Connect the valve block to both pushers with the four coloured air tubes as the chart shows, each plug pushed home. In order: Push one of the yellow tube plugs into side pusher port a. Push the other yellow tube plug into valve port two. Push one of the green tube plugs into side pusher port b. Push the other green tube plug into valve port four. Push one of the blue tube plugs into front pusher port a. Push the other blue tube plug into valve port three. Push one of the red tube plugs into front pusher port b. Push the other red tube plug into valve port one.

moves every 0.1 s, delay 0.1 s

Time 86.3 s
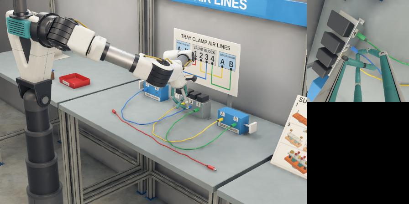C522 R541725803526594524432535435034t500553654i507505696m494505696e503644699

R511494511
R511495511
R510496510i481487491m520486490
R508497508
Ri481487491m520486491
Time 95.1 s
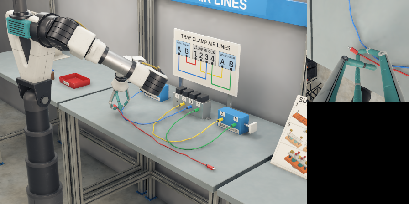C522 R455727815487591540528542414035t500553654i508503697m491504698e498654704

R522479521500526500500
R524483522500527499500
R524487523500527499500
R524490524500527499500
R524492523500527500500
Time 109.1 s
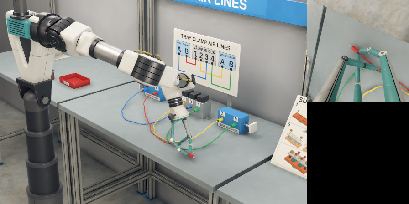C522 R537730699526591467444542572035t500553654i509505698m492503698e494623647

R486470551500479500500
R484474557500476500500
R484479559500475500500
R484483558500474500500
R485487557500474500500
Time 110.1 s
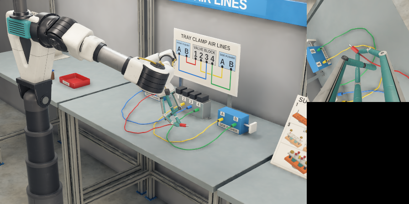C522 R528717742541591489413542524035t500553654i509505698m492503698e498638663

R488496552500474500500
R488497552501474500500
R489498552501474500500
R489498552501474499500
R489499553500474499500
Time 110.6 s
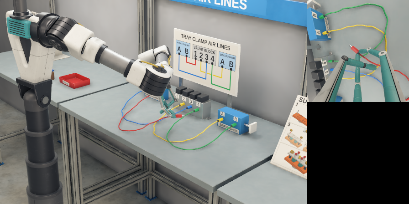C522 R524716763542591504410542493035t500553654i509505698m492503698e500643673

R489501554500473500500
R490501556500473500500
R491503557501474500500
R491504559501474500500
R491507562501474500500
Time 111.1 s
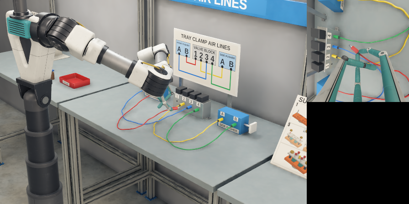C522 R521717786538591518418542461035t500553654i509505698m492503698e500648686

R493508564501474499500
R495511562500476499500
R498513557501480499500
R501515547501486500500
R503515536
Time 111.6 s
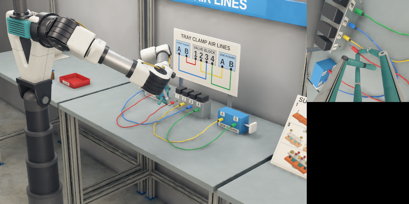C522 R519722810531591529434542438035t500553654i509505698m492503698e499652701

R503512523
R502507514
R501503506
R500501503
hold
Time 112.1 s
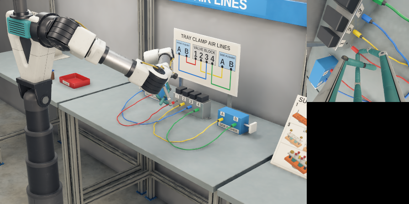C522 R520726818529591531437542435035t500553654i509505698m492503698e498654707

hold
hold
hold
R500497501499500500500
R501496502499500501500
R502496503
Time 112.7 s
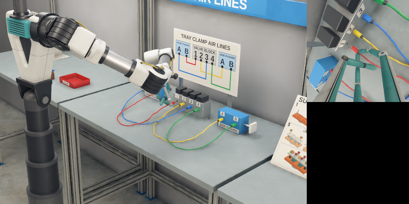C522 R520726819529591530437542435035t500553654i509505698m492503698e498654707

R502497503
R502498503
R502498503
R502498503
R503498504
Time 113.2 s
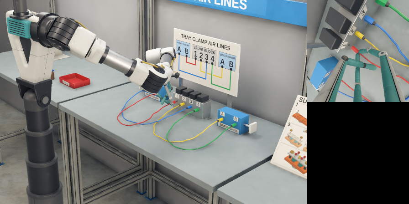C522 R522725820528591530437541435035t500553654i509505698m492503698e498653709

R505497506
R506496507
R508495508
R510495509
R512495510
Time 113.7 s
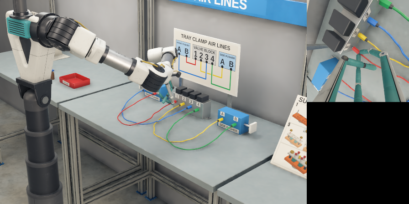C522 R524725822528591530436541435038t500553654i509509698m492508699e498653711

R511495510
R511495510
R511495510
R511496509i492488496m511489495
Rm511487495
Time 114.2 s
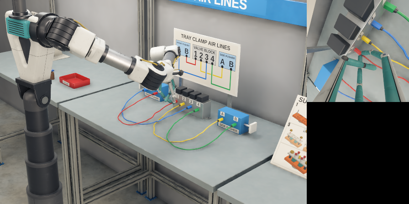C522 R527724824527592529436540434046t500553654i508516699m492515699e497652715

hold
R507497505i491488496m511488496
hold
hold
hold
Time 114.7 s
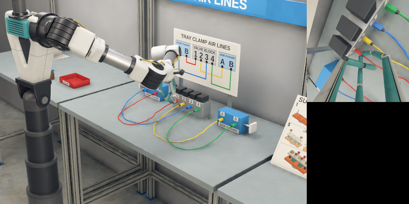C522 R527724825527592529436540434048t500553654i508518698m491517700e497652715

R502499501501500498500
R497501498
R493502495
R491503492
R492502493
Ri491494496m510495496
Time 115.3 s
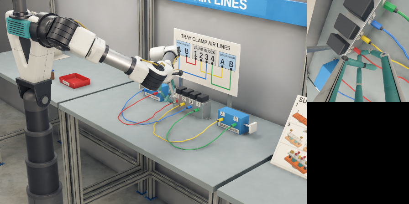C522 R525725823528591530437541434039t500553654i509510698m492508699e498653712

Ri491498497m510499497
Ri490500497m511500497
Rm513499496
Rm514498495
Ri507504500m493504500
Ri510506499m490506500
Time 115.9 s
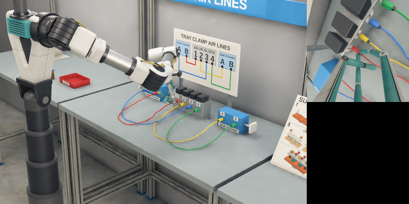C522 R525725823529591530437542435037t500553654i509508698m492506698e498653712

Rm490506500
R499498500i504502501
Ri499498502m500499501
Ri497496502m502498501
Rm502498501
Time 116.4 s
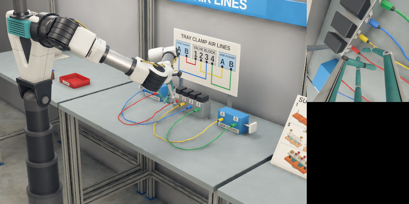C522 R525725822529591530437541435049t500553654i517511699m484510699e498653711

hold
hold
Rm500499500
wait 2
R494489496
R490479492
R483465486
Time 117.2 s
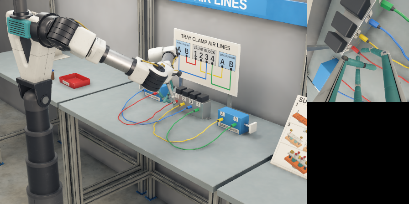C522 R524723822529591530437541435046t500553654i515509699m484509700e498652710

R476456480
R469449475
R466446470e512479476
R466449470
R468455472
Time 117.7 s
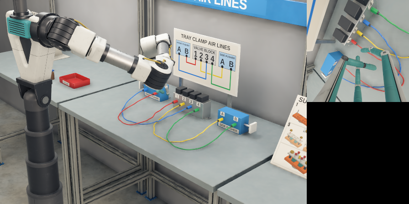C522 R513704812529591531437542435046t500553654i515509699m484509700e502646702

R473466478
R480475483
R487484490
hold
hold
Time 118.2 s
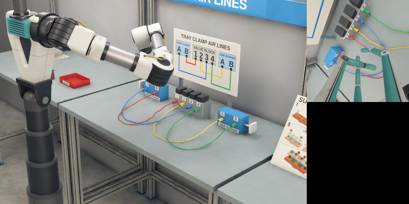C522 R506695806529591530437542435046t500553654i515509699m484509700e504642698

hold
hold
hold
hold
hold
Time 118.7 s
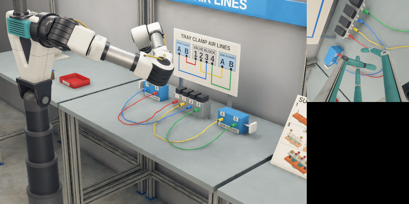C522 R506695806529591530437541435046t500553654i515509699m484509700e504642698

hold
hold
hold
hold
hold
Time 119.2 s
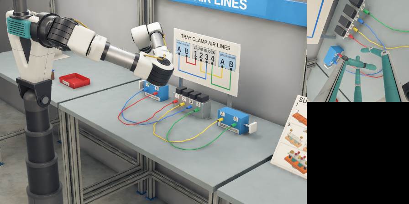C522 R506695806529591530437541435046t500553654i515509699m484509700e504642698

done
